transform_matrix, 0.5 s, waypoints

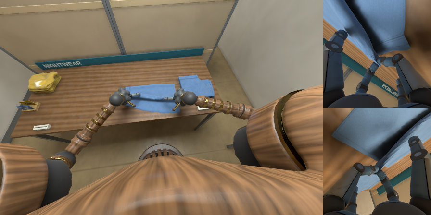R 563 -230 89, 57 0 -82, 82 0 57, 0, tips 0 -8 175, 120 0 176, 0 11 175, -115 0 177. L 666 213 71, 64 0 -77, -77 0 -64, 0, tips 0 13 175, 115 0 177, 0 -6 173, -116 0 177. Base. Camera 97 -11 870, 44 -7 -89, -16 -99 0
right matrix: -0.004 0.821 0.571 0.563 1.000 0.001 0.004 -0.230 0.003 0.571 -0.821 0.089; gripper: 0.000; thumb: 0.000 -0.008 0.175; index: 0.120 0.000 0.176; middle: 0.000 0.011 0.175; ring: -0.115 0.000 0.177
left matrix: -0.002 -0.767 0.641 0.666 -1.000 -0.001 -0.004 0.213 0.003 -0.641 -0.767 0.071; gripper: 0.000; thumb: 0.000 0.013 0.175; index: 0.115 0.000 0.177; middle: 0.000 -0.006 0.173; ring: -0.116 0.000 0.177
base: 0.000 0.000 0.000

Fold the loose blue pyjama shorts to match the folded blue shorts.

right matrix: -0.003 0.821 0.571 0.545 1.000 0.001 0.004 -0.229 0.003 0.571 -0.821 0.081; thumb: 0.000 0.012 0.160; index: 0.119 0.000 0.176; middle: 0.000 -0.020 0.150; ring: -0.116 0.000 0.177
left matrix: -0.002 -0.773 0.635 0.656 -1.000 0.006 0.004 0.214 -0.007 -0.635 -0.773 0.063; thumb: 0.000 -0.007 0.161; index: 0.116 0.000 0.177; middle: 0.000 0.020 0.152; ring: -0.115 0.000 0.177
